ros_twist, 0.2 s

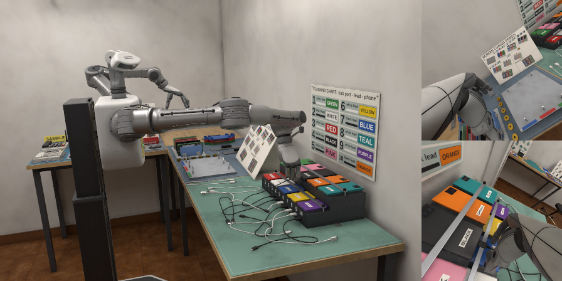R 721 -279 117, 13 25 -96, -13 -95 -27, 6, tips 17 35 123, 18 67 124, 7 46 79, -11 43 71. L 356 449 333, 0 0 -100, -100 0 0, 104, tips 9 10 133, 25 -112 135, 6 -113 135, -11 -113 131. Base. Camera 86 -1536 633, 22 95 -24, 97 -24 -5

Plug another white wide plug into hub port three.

right_twist: {linear: {x: -0.009, y: 0.000, z: 0.021}, angular: {x: 0.00, y: 0.00, z: 0.00}}
right_gripper: {position: 0.006}
right_thumb: {thumb_x: 0.000, thumb_y: 0.000, thumb_z: 0.000}
right_index: {index_x: 0.000, index_y: 0.000, index_z: 0.000}
right_middle: {middle_x: 0.000, middle_y: 0.000, middle_z: 0.000}
right_ring: {ring_x: 0.000, ring_y: 0.000, ring_z: 0.000}
left_twist: {linear: {x: 0.000, y: 0.000, z: 0.000}, angular: {x: 0.00, y: 0.00, z: 0.00}}
left_gripper: {position: 0.104}
left_thumb: {thumb_x: 0.000, thumb_y: 0.000, thumb_z: 0.000}
left_index: {index_x: 0.000, index_y: 0.000, index_z: 0.000}
left_middle: {middle_x: 0.000, middle_y: 0.000, middle_z: 0.000}
left_ring: {ring_x: 0.000, ring_y: 0.000, ring_z: 0.000}
cmd_vel: {linear: {x: 0.000, y: 0.000}, angular: {z: 0.00}}
